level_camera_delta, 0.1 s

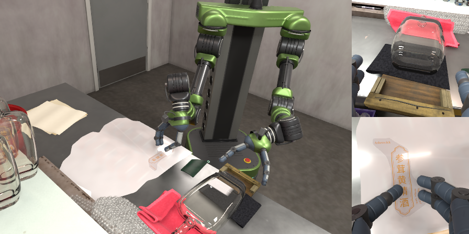R 0 609 737, -40 89 -21, -71 -16 68, 20, tips 0 -19 145, 12 18 147, -12 18 147. L 261 577 599, -54 36 -76, -82 0 58, 126, tips 0 75 145, 12 -74 147, -12 -74 147. Camera 1403, 4 55 84, 100 -7 0

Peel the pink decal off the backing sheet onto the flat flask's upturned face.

R500509500500500500501t500500500i500501500m500501500 L474511473499501500500
